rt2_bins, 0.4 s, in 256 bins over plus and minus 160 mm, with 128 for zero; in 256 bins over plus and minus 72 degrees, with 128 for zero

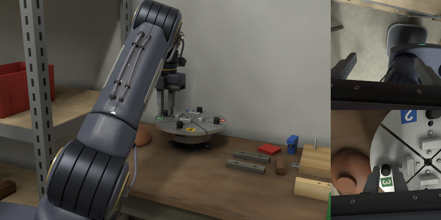R 598 -150 102, 0 0 -100, -16 -99 0, 23. L 230 267 251, 0 0 -100, 0 -100 0, 110. Base. Camera -397 -490 414, 91 31 -28, 33 -94 1

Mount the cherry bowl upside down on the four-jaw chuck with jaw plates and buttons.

0 128 128 135 128 128 128 186 128 128 128 128 128 128 0 128 128 128
